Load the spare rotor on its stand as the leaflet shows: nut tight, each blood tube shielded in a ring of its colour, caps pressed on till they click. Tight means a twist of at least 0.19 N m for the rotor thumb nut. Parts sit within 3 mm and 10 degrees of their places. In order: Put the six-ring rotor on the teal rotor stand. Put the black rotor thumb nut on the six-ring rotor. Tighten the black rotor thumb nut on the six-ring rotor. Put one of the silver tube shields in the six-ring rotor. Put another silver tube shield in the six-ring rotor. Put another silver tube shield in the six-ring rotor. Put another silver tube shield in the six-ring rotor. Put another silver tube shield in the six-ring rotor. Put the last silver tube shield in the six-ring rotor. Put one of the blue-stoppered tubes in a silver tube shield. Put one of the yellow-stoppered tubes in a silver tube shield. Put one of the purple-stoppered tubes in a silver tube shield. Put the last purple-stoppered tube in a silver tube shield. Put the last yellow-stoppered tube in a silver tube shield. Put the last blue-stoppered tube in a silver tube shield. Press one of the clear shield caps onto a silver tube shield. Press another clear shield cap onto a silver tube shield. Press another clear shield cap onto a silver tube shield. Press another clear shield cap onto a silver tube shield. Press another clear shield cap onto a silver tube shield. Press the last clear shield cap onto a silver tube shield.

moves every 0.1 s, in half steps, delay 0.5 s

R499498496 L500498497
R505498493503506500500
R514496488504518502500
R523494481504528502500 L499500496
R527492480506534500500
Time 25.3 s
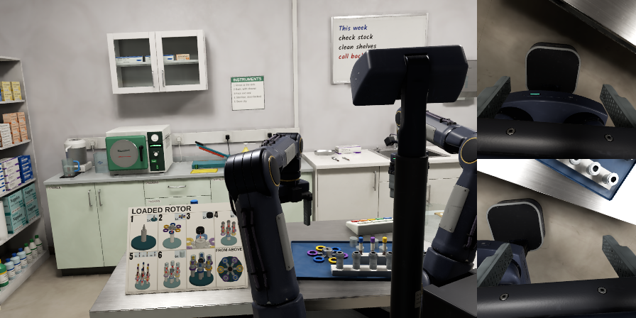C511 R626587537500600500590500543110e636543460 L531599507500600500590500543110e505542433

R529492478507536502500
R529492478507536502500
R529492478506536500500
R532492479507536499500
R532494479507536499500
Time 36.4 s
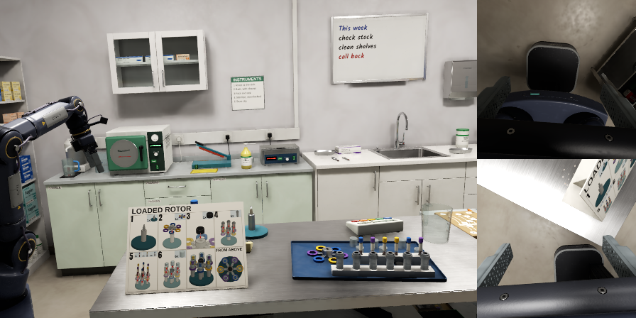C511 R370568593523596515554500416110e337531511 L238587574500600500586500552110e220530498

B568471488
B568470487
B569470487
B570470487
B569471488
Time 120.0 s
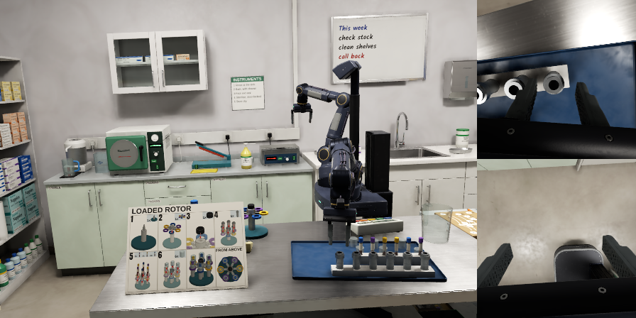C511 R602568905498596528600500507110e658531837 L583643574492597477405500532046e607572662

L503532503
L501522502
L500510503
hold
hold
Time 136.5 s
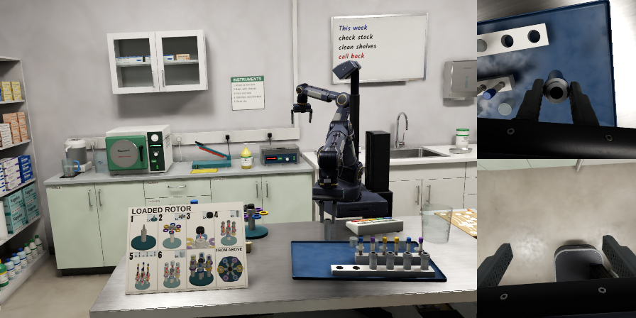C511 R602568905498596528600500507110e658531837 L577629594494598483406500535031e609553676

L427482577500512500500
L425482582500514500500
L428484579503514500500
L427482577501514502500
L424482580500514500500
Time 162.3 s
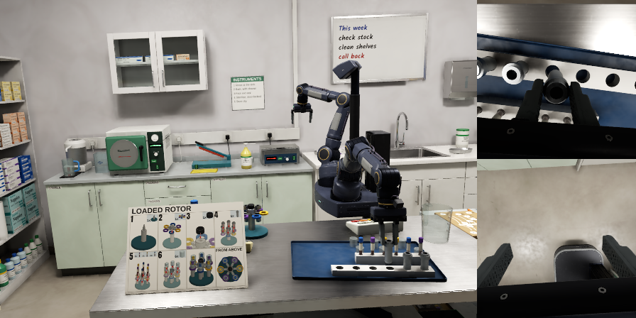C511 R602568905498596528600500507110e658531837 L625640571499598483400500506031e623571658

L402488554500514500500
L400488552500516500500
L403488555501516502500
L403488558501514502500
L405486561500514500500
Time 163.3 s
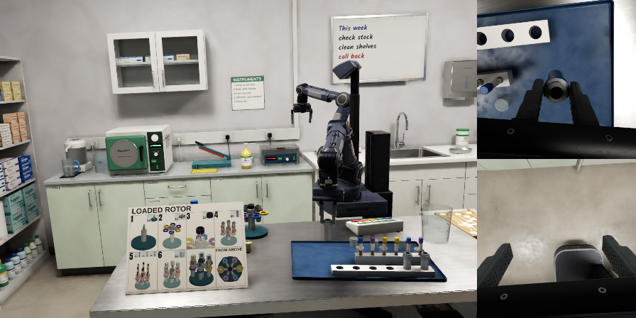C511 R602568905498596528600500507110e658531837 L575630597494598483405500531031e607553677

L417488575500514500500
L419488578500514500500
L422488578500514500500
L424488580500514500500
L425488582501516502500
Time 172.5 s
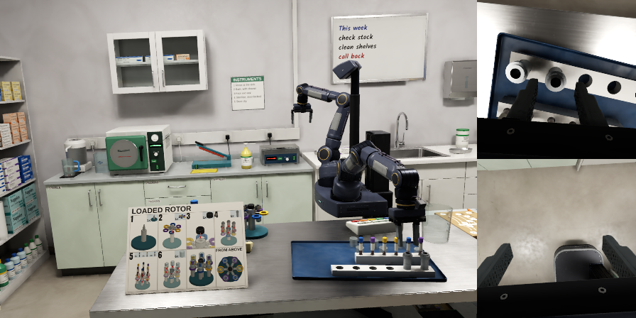C511 R602568905498596528600500507110e658531837 L641643568501599483400500496044e629576655

L500528503
L500522503
L500510503
hold
hold
L500496500500500500483
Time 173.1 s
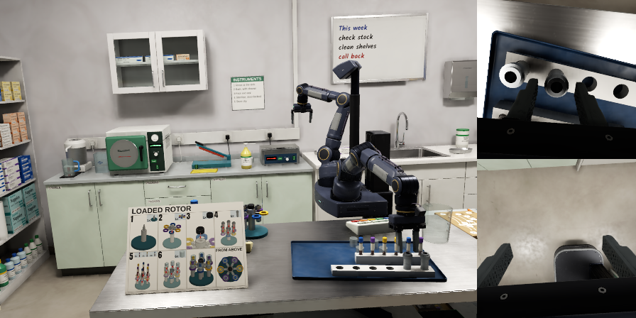C511 R602568905498596528600500507110e658531837 L642650568501599483400500496044e629578654

L500498500
hold
hold
hold
hold
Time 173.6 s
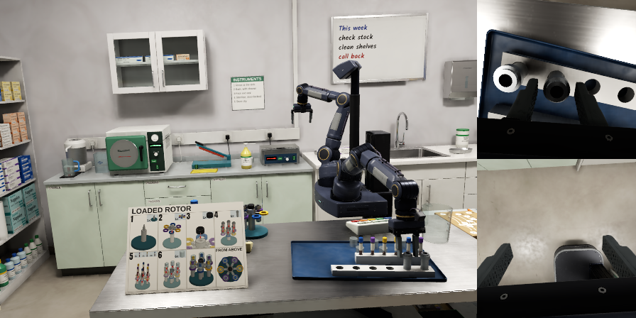C511 R602568905498596528600500507110e658531837 L642653568501599483400500496044e629579654

L500498503500500500495
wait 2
L500478503
L498454504
L494428505498502501500
L482416510500504500500
L454428520500506500500
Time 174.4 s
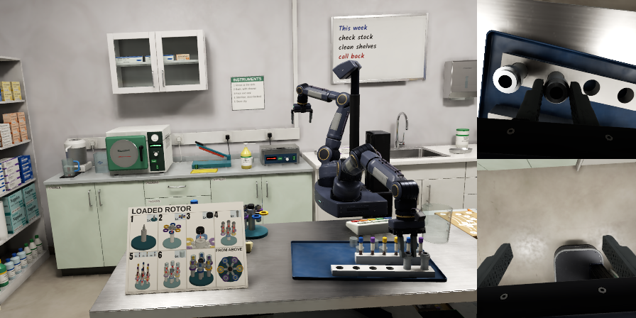C511 R602568905498596528600500507110e658531837 L642653568501599483400500496031e629579654

L429452531500510500500
L412470538500514500500
L404484541500514500500
L400488542500514500500
L400488542500514500500
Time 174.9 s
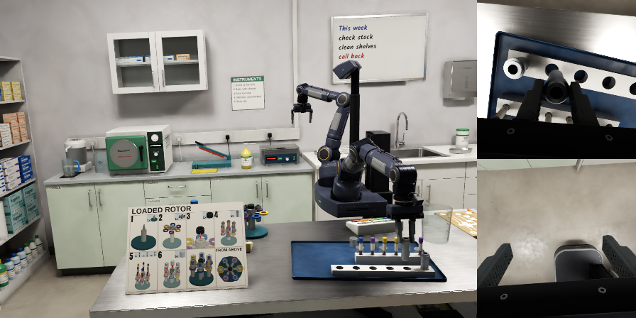C511 R602568905498596528600500507110e658531837 L639638569500598483400500498031e629574656

L401488544500516500500
L403488543500514500500
L401488547501514502500
L405488549501516502500
L406488553500516500500
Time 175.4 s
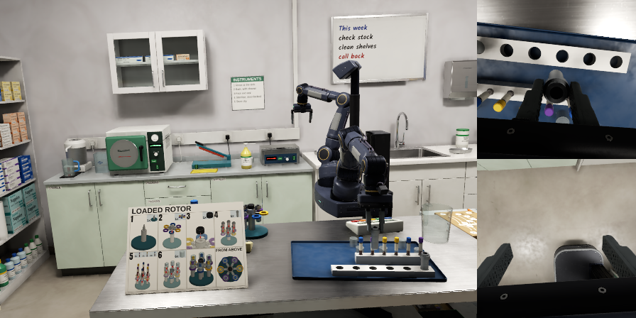C511 R602568905498596528600500507110e658531837 L614632580498598483401500510031e618561666

L408488559500516500500
L412488563500516500500
L415488566500516500500
L420488570501514502500
L421488577501516502500
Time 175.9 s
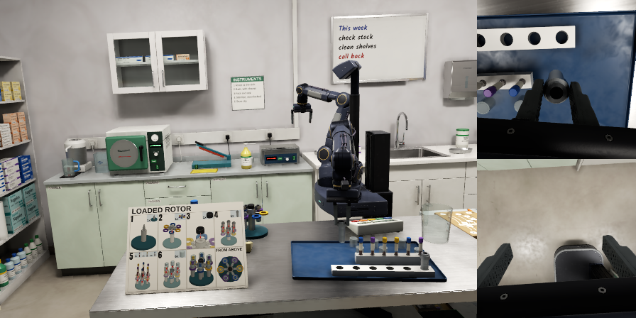C511 R602568905498596528600500507110e658531837 L587630592495598483403500525031e610554674

L426488580500516500500
L432488584500516500500
L436488588500516500500
L441488589500514500500
L445488590501514502500
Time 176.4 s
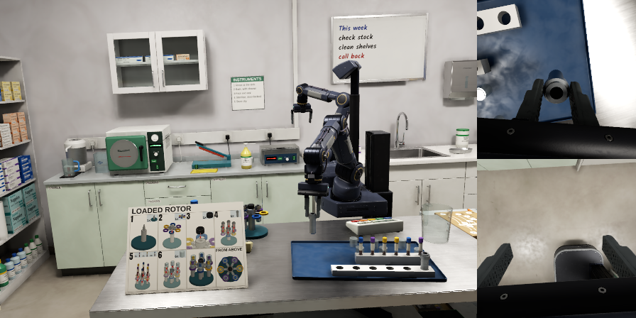C511 R602568905498596528600500507110e658531837 L566628607493598484407500537031e605548683

L449488595501516502500
L451488597500516500500
L450488599502514499500
L452490598502514499500
L455490595500516500500
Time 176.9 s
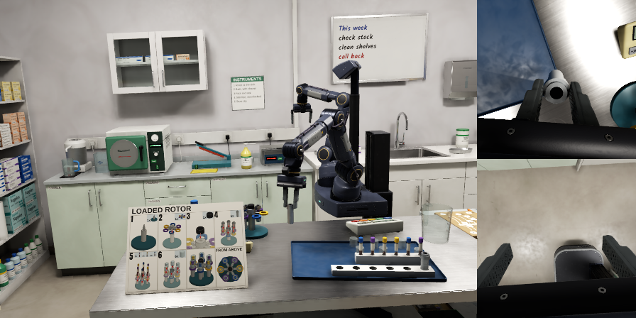C511 R602568905498596528600500507110e658531837 L547625630491598485413500550031e604543693

L454490594500516500500
L457492589501514502500
L464504572500510500500
L474516556500508500500
L485524531
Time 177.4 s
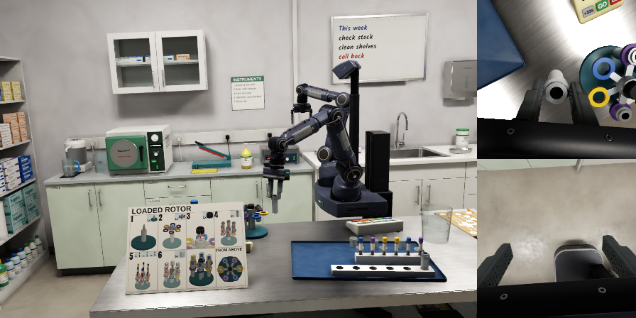C511 R602568905498596528600500507110e658531837 L532622659489599487422500563031e604539700

L495524512
L501514502
L503504500
hold
hold
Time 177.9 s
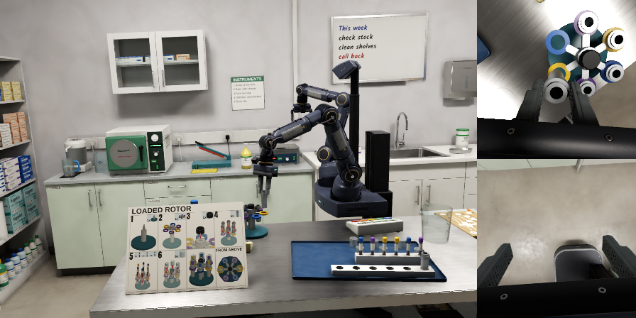C511 R602568906498596528600500507110e658531837 L523623677488599487429500570031e601538705

hold
hold
L504498499
L506498498
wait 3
L500506500
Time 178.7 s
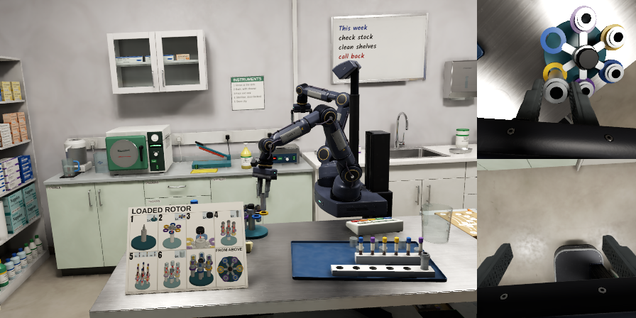C511 R602568905498596528600500507110e658531837 L522626679488599488429500570031e599539706

L499514498
L499520498
L500524500
L503536500
L503548500
L503550500
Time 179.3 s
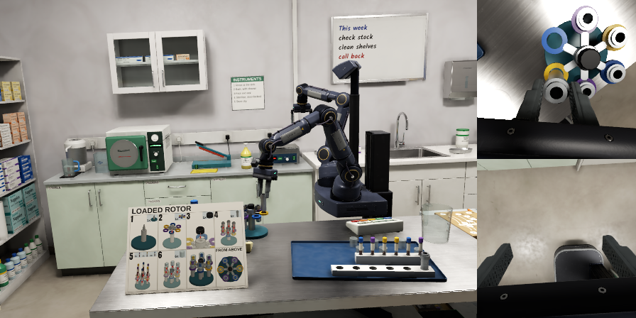C511 R602568905498596528600500507110e658531837 L522628678488599488429500570031e599539706

L503544500
L503534500
L503520500
L503510500
hold
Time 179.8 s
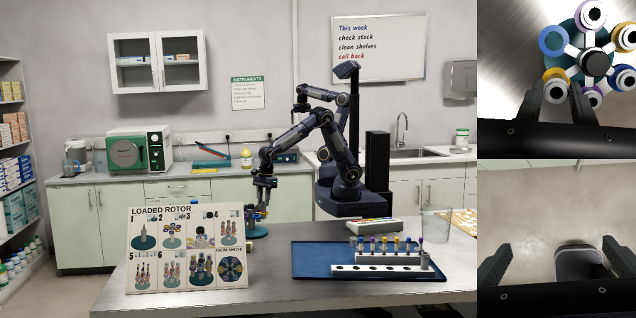C511 R602568905498596528600500507110e658531837 L522636678488599488429500571031e595541705

hold
L503500500500500500513
hold
hold
hold
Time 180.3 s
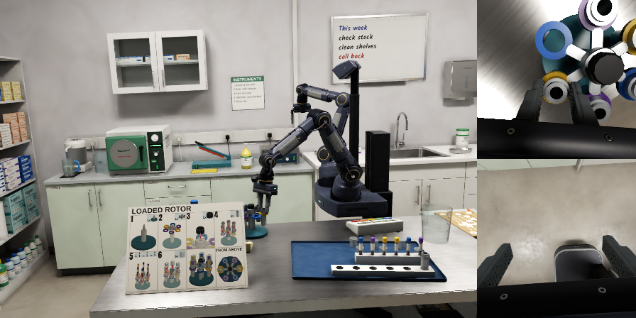C511 R602568906498596528600500507110e658531837 L522644678488598488429500570031e592544705

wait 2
L503496500
L503478500
L504456499
L512436493
L524430482500496500508
L546446461500490500500
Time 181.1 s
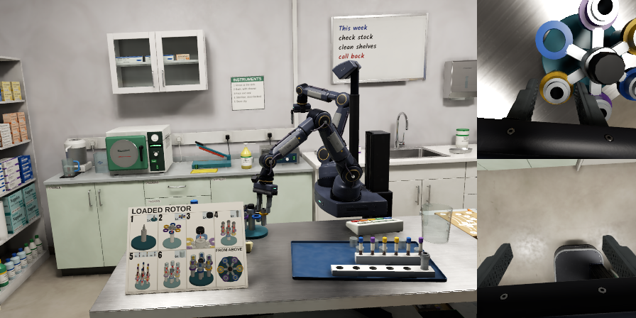C511 R602568905498596528600500507110e658531837 L522645678488598488429500570044e592544705

L567472446500488500500
L581492435498486501500
L585500431498484501500
L585504431498482501500
L585504431500482500500
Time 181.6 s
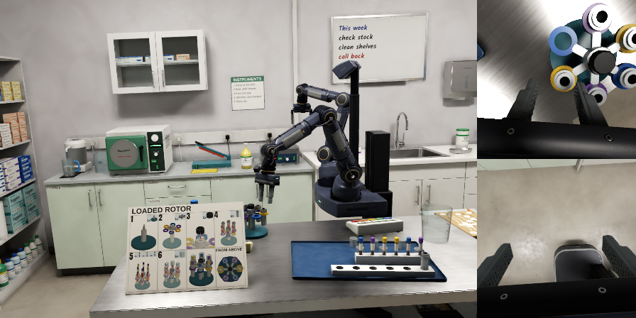C511 R602568906498596528600500507110e658531837 L526631675488598487428500569044e599540705

L587504432499484498500
L587504429497484500500
L587504429498484501500
L585504431500484500500
L590504430499482498500
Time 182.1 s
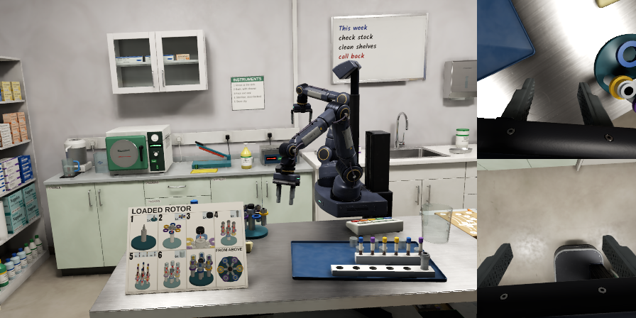C511 R602568905498596528600500507110e658531837 L545630659488598485419500559052e612536701

L584504432497484500500
L585502431498484501500
L584502432498484501500
L587504429497482500500
L587504429497484500500
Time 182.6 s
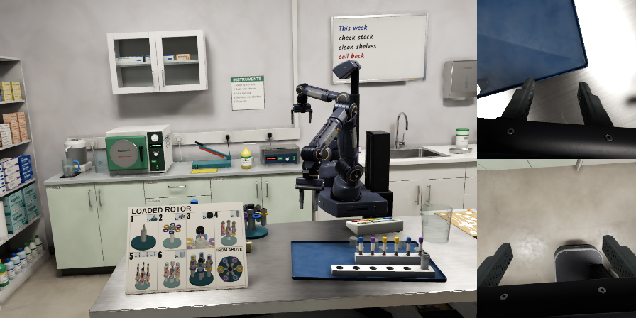C511 R602568905498596528600500507110e658531837 L570631638491598483410500545052e621535698

L585504434500484500500
L585504434500484500500
L585504431497484500500
L587504429497482500500
L585504431497482500500
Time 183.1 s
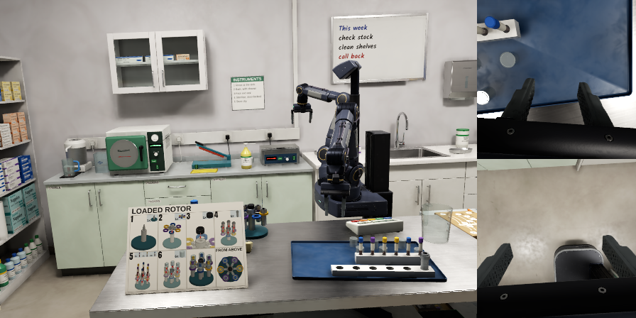C511 R602568905498596528600500507110e658531837 L593633619494598480405500530052e622536695

L585504431497484500500
L585504434497484500500
L585504434497484500500
L584504432497484500500
L585504431497484500500
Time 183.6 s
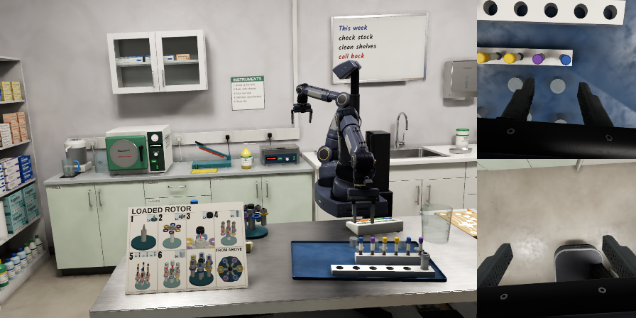C511 R602568905498596527600500507110e658531837 L615634600497598479401500515052e619543685

L587504432498484501500
L582504436498484501500
L567514449497486500500
L549524462497490500500
L526528478
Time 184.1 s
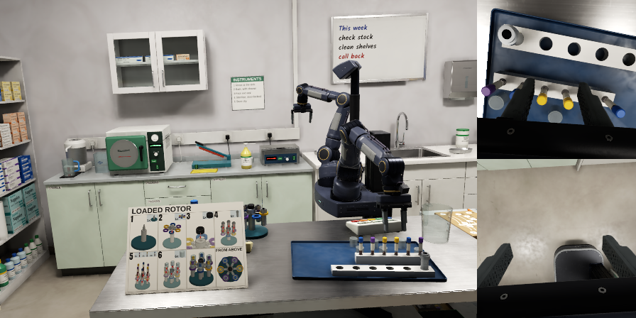C511 R602568905498596527600500507110e658531837 L636635583500597477400500501052e621555670

L511524491499498498500
L502512499
L500504503
hold
hold
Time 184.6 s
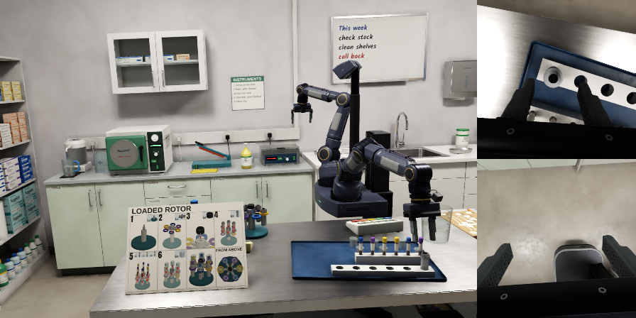C511 R602568905498596528600500507110e658531837 L656640567502597477401499488052e632574656

hold
hold
L498496504
hold
L498496504
hold
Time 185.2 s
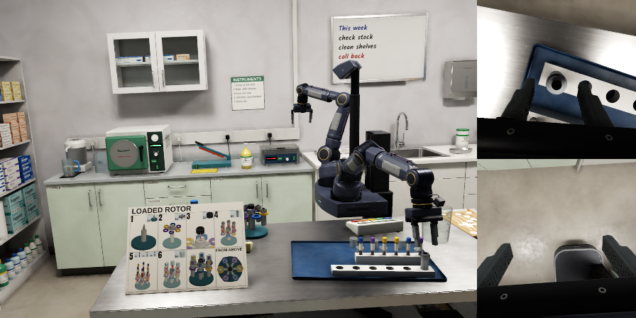C511 R602568905498596528600500507110e658531837 L656643566503597476401500488052e633577655

hold
hold
L501512502
L501526502
L500536503
L498538501
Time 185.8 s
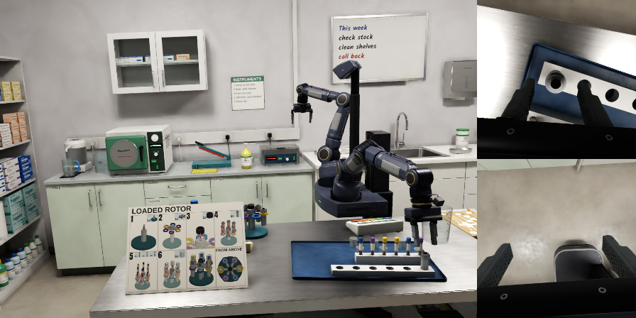C511 R602568905498596528600500507110e658531837 L656643566503597476401500488052e632576655

L498532501
L500522503
L500510503
L500502503
hold
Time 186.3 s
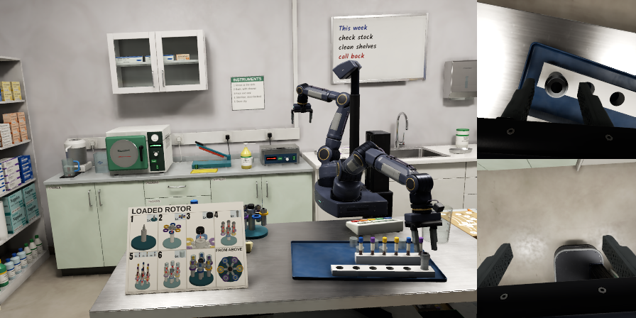C511 R602568905498596528600500507110e658531837 L656648566503597476401500488052e632577654

L501498502500500500475
hold
hold
L500496503
hold
hold
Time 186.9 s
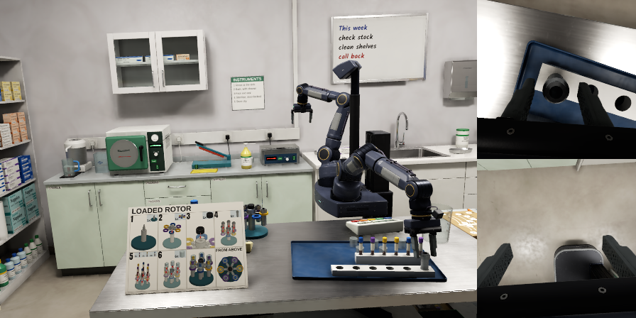C511 R602568905498596528600500507110e658531837 L656653566503597476401500488052e632579653

hold
hold
L500498503500500500496
hold
hold
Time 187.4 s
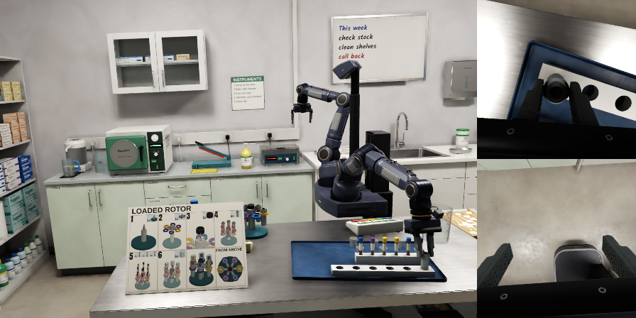C511 R602568905498596528600500507110e658531837 L656653566503597476401500488031e632580653

L500478503
L498456501
L493430504
L481418508500502500500
L452428514498506501500
L426448523500508500500
L407470529500510500500
L399484530500512500500e446462532
L395490531500512500500
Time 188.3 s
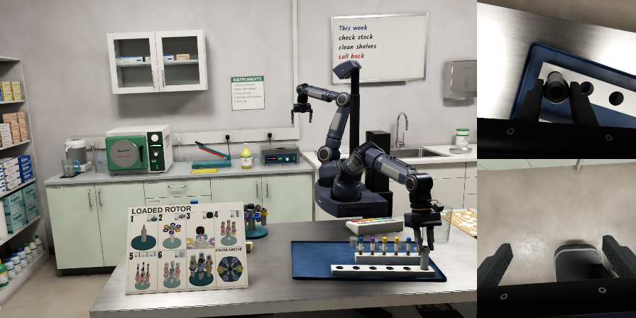C511 R602568905498596528600500507110e658531837 L655645566503597476401500488031e632576655

L396488532500512500500
L398488531500512500500
L396488532500512500500
L398490534501510502500
L396490535501512502500
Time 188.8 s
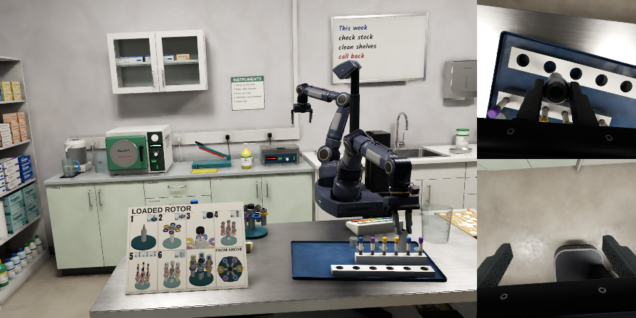C511 R602568905498596528600500507110e658531837 L635633572501597476400500496031e622564663

L397488539500512500500
L403488543500512500500
L405488549500512500500
L406488553500512500500
L406488559501512502500
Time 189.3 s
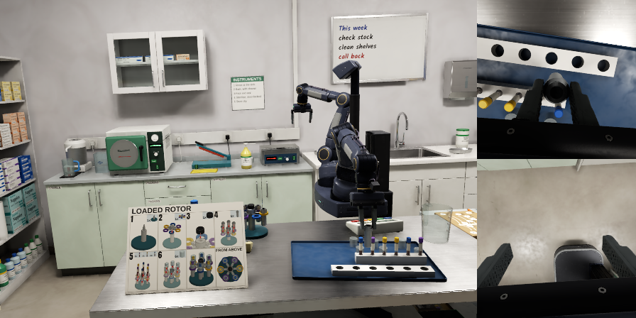C511 R602568905498596528600500507110e658531837 L610631579499597476400500505031e611557671

L411488559501512502500
L413488565500512500500
L415488569500512500500
L421490571500512500500
L424490574500512500500
